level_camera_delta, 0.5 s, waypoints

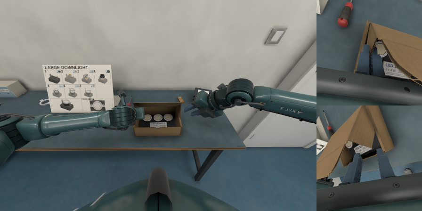R 142 346 354, -43 79 43, 83 54 -17, 30. L -114 392 392, 0 66 75, 100 -6 5, 3. Base. Head 0 41. Camera 1327, 0 66 75, 100 0 0

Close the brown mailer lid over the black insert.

R495475505446501580500 L498502501498500500502 B500500500 E500499
